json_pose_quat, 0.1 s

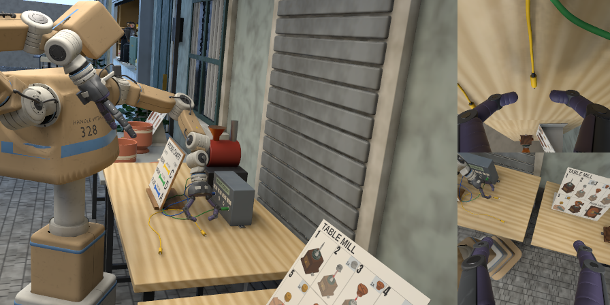R 289 -260 468, 48 35 -81, 67 -74 7, 126, tips 0 -74 146, 0 74 147. L 403 241 45, 26 -40 -88, 83 56 0, 45, tips 0 31 130, 0 -31 130. Base. Camera 760 -1346 710, -17 96 -23, 98 20 9
{"right": {"position": [0.289, -0.260, 0.468], "rotation": [0.080, -0.883, -0.350, -0.301], "gripper": 0.126, "thumb": [0.000, -0.074, 0.146], "index": [0.000, 0.074, 0.147]}, "left": {"position": [0.403, 0.241, 0.045], "rotation": [0.215, 0.457, 0.855, -0.116], "gripper": 0.045, "thumb": [0.000, 0.031, 0.130], "index": [0.000, -0.031, 0.130]}, "base": [0.000, 0.000, 0.000]}

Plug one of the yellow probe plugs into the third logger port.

{"left": {"position": [0.404, 0.240, 0.042], "rotation": [0.215, 0.455, 0.856, -0.116], "gripper": 0.043, "thumb": [0.000, 0.028, 0.130], "index": [0.000, -0.028, 0.130]}}
